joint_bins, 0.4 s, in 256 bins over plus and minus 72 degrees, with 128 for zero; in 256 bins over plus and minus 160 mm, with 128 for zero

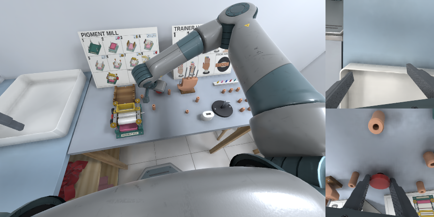R joints 100 15 -112 117 -115 92 -44, 593 -80 24, 49 -30 -82, 52 85 0, 46. L joints 109 93 -90 124 -79 106 -136, 373 526 146, 0 -1 -100, -20 98 -1, 128. Torso joints 605. Camera 125 -11 500, 56 -11 -82, -19 -98 0

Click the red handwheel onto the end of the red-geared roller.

134 129 133 129 135 130 125 73 128 128 128 128 128 128 128 254 128
